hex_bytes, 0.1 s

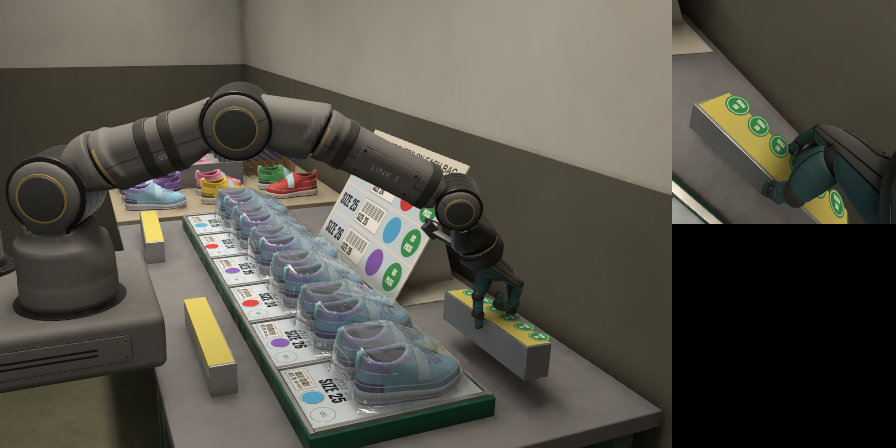R 242 446 928, -11 99 -4, 94 12 33, 20, tips 13 18 104, 13 64 105, 5 37 55. Base. Camera 505, 0 30 95, 100 -1 0

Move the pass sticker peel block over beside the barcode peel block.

80079C761800800800EE9800800800800800800800800800800800800
